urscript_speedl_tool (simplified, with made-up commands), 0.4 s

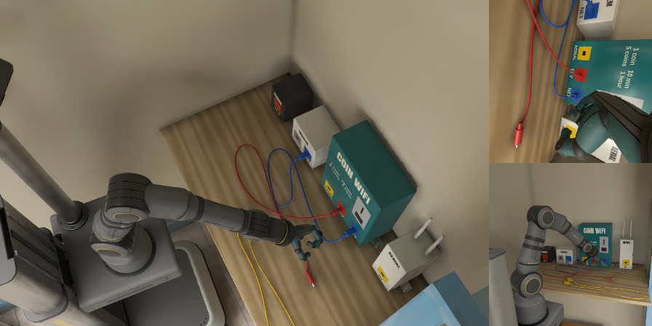R 131 1329 380, 45 69 -56, 69 13 72, 12, tips 14 22 90, 14 57 92, 5 36 62. Base. Camera 2254, -3 90 43, 100 4 0

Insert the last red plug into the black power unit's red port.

speedl(in_tool([0.028, -0.037, 0.084, 0.24, 0.16, 0.54]), a=5)
rq_move(217)
set_thumb([0.000, 0.000, 0.000])
set_index([0.000, 0.000, 0.000])
set_middle([0.000, 0.000, 0.000])
set_base([0.000, 0.000, 0.000])
